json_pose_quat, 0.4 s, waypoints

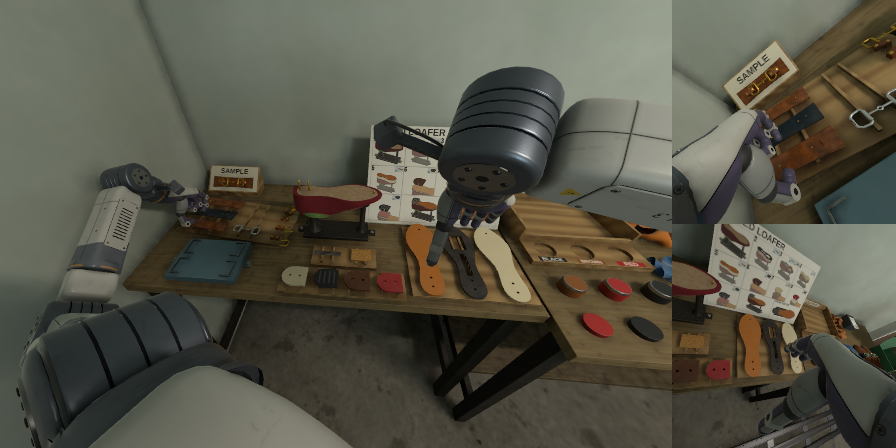R 443 83 263, 0 0 -100, 100 0 0, 96, tips 15 -12 123, 21 106 124, 4 106 125, -13 107 122, -28 104 102. L 313 742 45, 4 -7 -100, -89 -45 -1, 27, tips 16 -18 106, 16 -76 108, 6 -43 74, -10 -40 66, -22 -39 59. Base. Head 38 42. Camera 116 52 533, 59 46 -66, 61 -79 0
{"right": {"position": [0.443, 0.083, 0.263], "rotation": [0.000, -0.707, -0.707, 0.000], "gripper": 0.096, "thumb": [0.015, -0.012, 0.123], "index": [0.021, 0.106, 0.124], "middle": [0.004, 0.106, 0.125], "ring": [-0.013, 0.107, 0.122], "little": [-0.028, 0.104, 0.102]}, "left": {"position": [0.313, 0.742, 0.045], "rotation": [0.020, 0.852, -0.522, 0.038], "gripper": 0.027, "thumb": [0.016, -0.018, 0.106], "index": [0.016, -0.076, 0.108], "middle": [0.006, -0.043, 0.074], "ring": [-0.010, -0.040, 0.066], "little": [-0.022, -0.039, 0.059]}, "base": [0.000, 0.000, 0.000], "head": [0.662, 0.725]}

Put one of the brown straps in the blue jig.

{"left": {"position": [0.317, 0.737, 0.013], "little": [-0.021, -0.039, 0.059]}}
